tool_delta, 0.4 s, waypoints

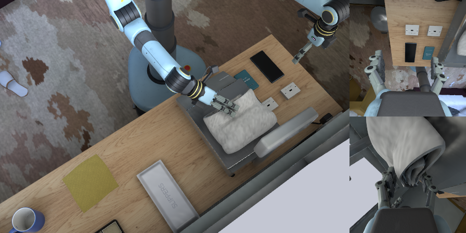R 192 1095 465, 79 58 -20, -39 73 56, 61. L 474 1031 651, 0 100 0, -82 0 -57, 104. Camera 1262, 0 93 37, 100 0 0

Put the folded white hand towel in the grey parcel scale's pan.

R498520497495499503523 L500500500
